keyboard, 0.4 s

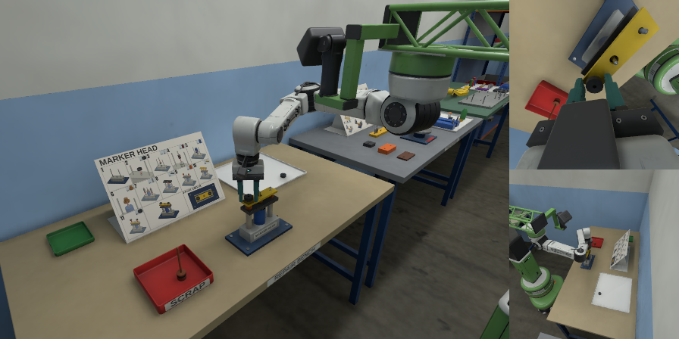R -20 508 812, 0 100 0, 100 0 3, 37. Base. Camera 1484, 0 45 89, 100 0 0

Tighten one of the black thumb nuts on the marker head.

> q36
